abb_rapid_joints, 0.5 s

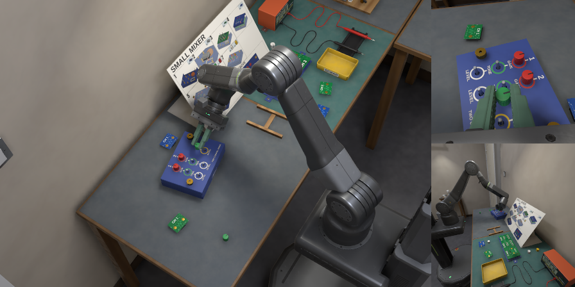R joints 11 51 73 52 77 56, 590 28 111, 1 78 -63, 100 0 0, 17. Torso joints 450. Base. Camera -75 752 1652, 34 -41 -85, -83 -56 -6
MoveAbsJ [11.2,51.3,72.8,51.9,76.6,56.5], vmax, fine, tool0;
g_MoveTo 16.7;
Set_torso [449.9];
Set_base [0.0,0.0,0.0];

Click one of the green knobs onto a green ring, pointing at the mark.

MoveAbsJ [7.8,52.3,74.3,53.9,72.9,56.2], vmax, fine, tool0;
g_MoveTo 0.0;
